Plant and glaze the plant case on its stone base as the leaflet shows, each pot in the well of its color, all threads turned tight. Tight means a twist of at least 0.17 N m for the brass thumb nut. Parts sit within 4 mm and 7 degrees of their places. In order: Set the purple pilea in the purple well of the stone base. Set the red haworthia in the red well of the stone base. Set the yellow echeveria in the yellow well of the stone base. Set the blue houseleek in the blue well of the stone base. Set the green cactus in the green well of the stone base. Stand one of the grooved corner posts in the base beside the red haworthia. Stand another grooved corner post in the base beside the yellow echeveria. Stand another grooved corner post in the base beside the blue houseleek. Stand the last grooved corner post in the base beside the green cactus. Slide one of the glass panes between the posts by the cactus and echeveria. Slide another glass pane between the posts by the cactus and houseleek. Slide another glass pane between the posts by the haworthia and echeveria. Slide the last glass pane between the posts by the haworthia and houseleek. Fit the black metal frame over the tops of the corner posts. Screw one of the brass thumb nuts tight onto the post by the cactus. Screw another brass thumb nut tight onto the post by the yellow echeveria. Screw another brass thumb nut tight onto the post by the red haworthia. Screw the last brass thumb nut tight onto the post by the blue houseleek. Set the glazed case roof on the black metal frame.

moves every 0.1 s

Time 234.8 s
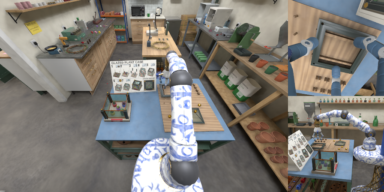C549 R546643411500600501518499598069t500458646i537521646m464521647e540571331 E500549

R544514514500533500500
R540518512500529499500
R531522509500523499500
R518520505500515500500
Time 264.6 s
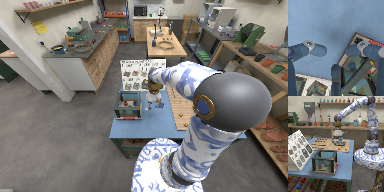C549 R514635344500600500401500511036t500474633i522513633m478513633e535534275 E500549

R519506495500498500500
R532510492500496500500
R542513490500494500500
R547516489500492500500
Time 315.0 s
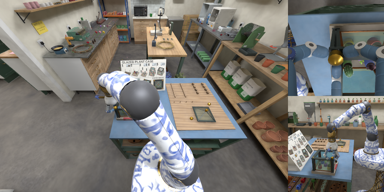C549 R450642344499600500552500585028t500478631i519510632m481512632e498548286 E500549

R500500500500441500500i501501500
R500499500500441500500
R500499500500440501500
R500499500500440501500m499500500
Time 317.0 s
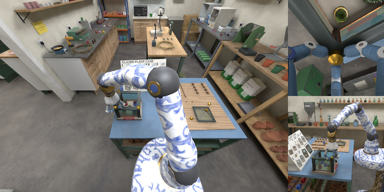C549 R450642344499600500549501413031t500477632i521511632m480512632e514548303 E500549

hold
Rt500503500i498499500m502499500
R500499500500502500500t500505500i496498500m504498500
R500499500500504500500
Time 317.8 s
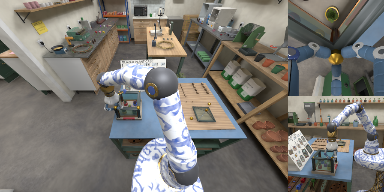C549 R450642344499600500499500400022t500481633i516508633m484510633e512548301 E500549

R500500500500558500500t500505496i491496494m508494494
R500500500500559500500t500509494i488494490m512492491
R500499500500559500500t500508495i488494492
R500499501500559500500m511493493
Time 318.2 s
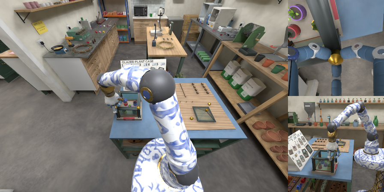C549 R450642344499600500430500429019t500482631i515508632m485510631e509547297 E500549

R500499501500559500500i489495493
R500499500500559500500e490498490
R500499500500560500500m510492493
R501499500500559500500
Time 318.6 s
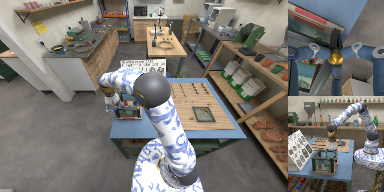C549 R450642344499600501402499520019t500482632i515508632m485510632e506547293 E500549

R501499500500559500500
R501499500499559500500
R501499500499559500500
R501499500500558500500
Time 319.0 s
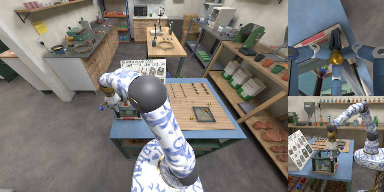C549 R450642344499600500453499588019t500482632i515508632m485510632e503547290 E500549

R501499500500559500500
R501499500500560500500
R500499500499559500500e490503490
R500499500499558500500
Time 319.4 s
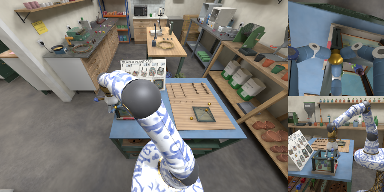C549 R450642344499600500538500593019t500482632i515508632m485510632e499547287 E500549

R500499500500559499500
R500499500500559499500
R500499500500559500500
R500499500500559500500
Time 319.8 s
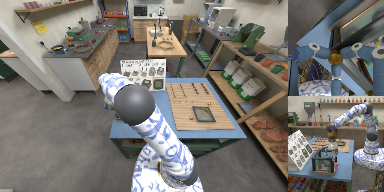C549 R450642344499600500595501530019t500482632i515508632m485509632e495548284 E500549

R500499500500560500500
R500499500500559500500
R500499500500555499500
R500499500500535499500
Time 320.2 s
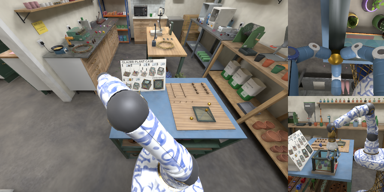C549 R450642344499600500590501457019t500482632i515508632m485510632e491550280 E500549

hold
hold
R500499500500500500500t500506496i492496494m509494493
Rt500504497i494497496m507495495
Rt500504498i495497497m506496496
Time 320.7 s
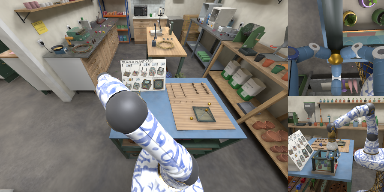C549 R450642344499600500584501447019t500482632i515508632m485510632e491550280 E500549

R500499500500497500500t500501499i498499499m502498499
R500499500500491500500t500499500i500501500m499500500
R500499500500472500500i501501500
R500499500500453501500t500498500i501500500m499501500
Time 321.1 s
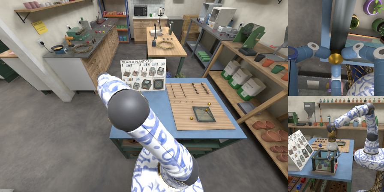C549 R450642344499600500596501473023t500481632i516510633m483510632e492550281 E500549

R500500500500443501500t500498500i502500500m498502500e508496506
R501500500501441500500t500496499i503501499m497502499
R500500500501440500500t500497500
R500499500500440501500i502502500m498501500
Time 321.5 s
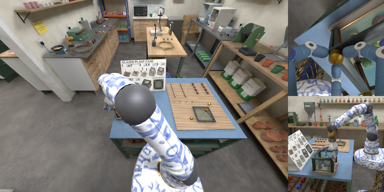C549 R450642344499600501582500558029t500477632i519510632m481512632e495548284 E500549

R501499500500441501500
R501500500500441500500i501501501
R500499500500441500500
R500499500500441500500
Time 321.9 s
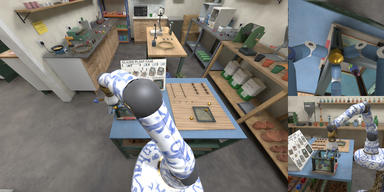C549 R450642344499600500508500600030t500477632i520511632m480512632e500547287 E500549

R500500500500441500500
R500500500500441500500
R500500500500441500500t500500501
R500500500500441500500
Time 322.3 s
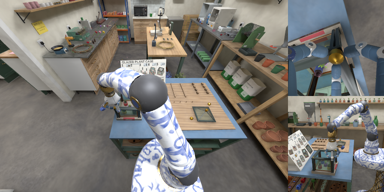C549 R450642344499600501428499569031t500477632i520511633m480512632e503547291 E500549

R500499500500441500500
R500499500500440500500e506500506
R500500500500440500500
R500500500500441500500
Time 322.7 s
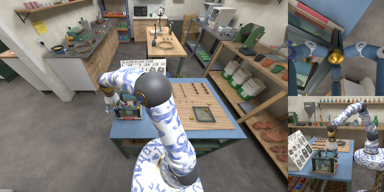C549 R450642344499600501401499488031t500477633i520511633m480512632e506547294 E500549

R501500500500441500500
R501500500500441500500
R500500500500441500500
R500499500500441500500
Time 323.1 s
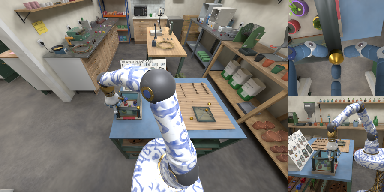C549 R450642344499600500438500422031t500477633i520511633m480512632e510547298 E500549

R500499500500441500500
R500500500500441500500e506502507
R500500500500440500500
R500500499500445500500
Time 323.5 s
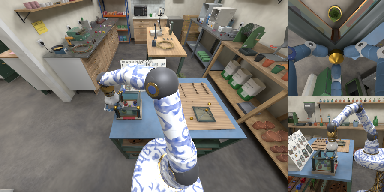C549 R450642344499600500531500405031t500477633i520511633m480512632e513548301 E500549

R501500500500466500500
R500500500500488500500
R500499500500498500500
hold
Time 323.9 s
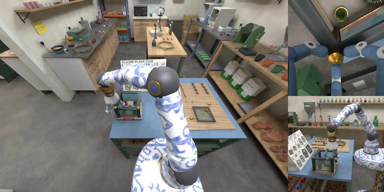C549 R450642344499600500550500414031t500477633i520511633m480512632e514548303 E500549

hold
R500500500500502500500t500503500i498499500m502498501
R500500500500503500500t500505500i496498500m503497501
R500500500500504500500t500505500m504497500
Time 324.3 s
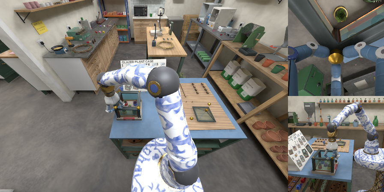C549 R450642344499600500548500412025t500480633i518510633m482510633e514548303 E500549

R500500500500508500500t500504500i496498500m505497500
R500500500500527500500t500504500i496497500m505497500
R500500499500548500500t500500498i498499498m503498498
R500500500500557500500t500504496i493496495m507495494
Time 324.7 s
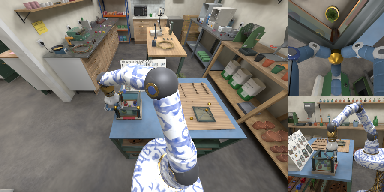C549 R450642344499600500510500401021t500482633i516509633m484510634e512548301 E500549

R500500500500558500500t500507494i488494491m511493491
R501499500500560500500t500508495i487494492
R501499500500560500500m510493492
R501499501500559500500i489495493
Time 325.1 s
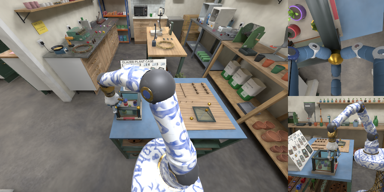C549 R450642344499600500422499437019t500482632i515508632m485509632e510547297 E500549

R501499501500558500500m511493492e490498490
R501499501500559500500
R501499500500559500500
R501499500500559500500
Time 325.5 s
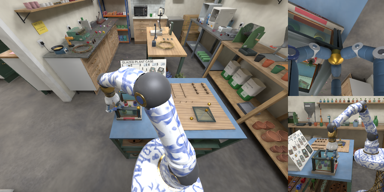C549 R450642344499600500400499508019t500483632i515508632m485509632e506547293 E500549

R501499500499559499500
R501499500499559499500
R501499500500560500500
R501499500500560500500
